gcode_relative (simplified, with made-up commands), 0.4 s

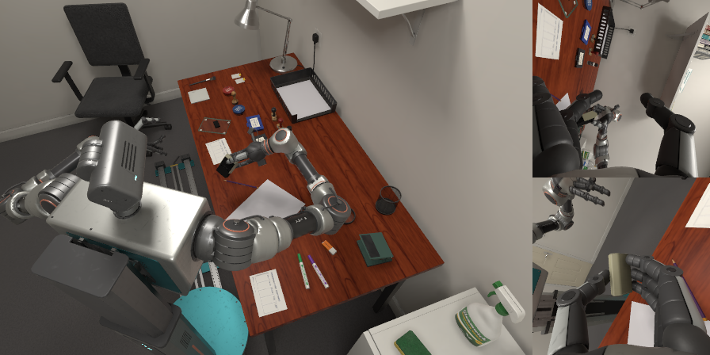R 507 -46 210, -30 85 -44, 73 -9 -67, 25, tips 0 -23 144, 23 16 146, 0 20 146, -23 19 146. L 509 258 303, 81 -58 -13, 21 7 98, 56, tips 0 38 145, 23 -102 129, 0 -36 147, -23 -102 129. Base. Camera -247 -494 1203, 57 23 -79, 32 -95 -5

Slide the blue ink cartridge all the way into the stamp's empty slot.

T1 G91 G1 X-29.4 Y-23.5 Z-9.2 A-4.0 B-12.0 C9.5 S9.6
T1 M100 (thumb) 0.0 -0.1 1.0
T1 M100 (index) 0.0 0.1 1.3
T1 M100 (ring) 0.0 -1.4 -0.7
T2 G91 G1 X-7.6 Y10.9 Z5.8 A-0.1 B-0.1 C3.2 S55.1
